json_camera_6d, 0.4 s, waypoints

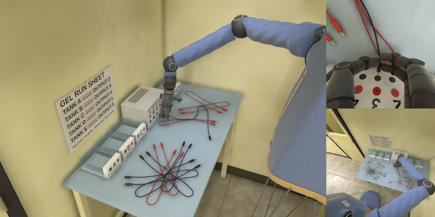R 20 48 1683, -7 81 58, -35 53 -77, 0, tips 0 -13 159, 15 6 158, -15 11 160. Base. Camera 1016, -2 -83 -55
{"arm": {"position": [0.020, 0.048, 1.683], "rotation": [0.934, 0.260, -0.246, -0.350, 0.526, -0.775], "gripper": 0.000, "thumb": [0.000, -0.013, 0.159], "index": [0.015, 0.006, 0.158], "middle": [-0.015, 0.011, 0.160]}, "base": [0.000, 0.000, 0.000]}

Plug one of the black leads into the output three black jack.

{"arm": {"position": [0.015, 0.047, 1.683], "rotation": [0.927, 0.278, -0.252, -0.366, 0.526, -0.768], "gripper": 0.000, "thumb": [0.000, -0.008, 0.155], "index": [0.015, 0.005, 0.157], "middle": [-0.015, 0.006, 0.158]}, "base": [0.000, 0.001, 0.000]}
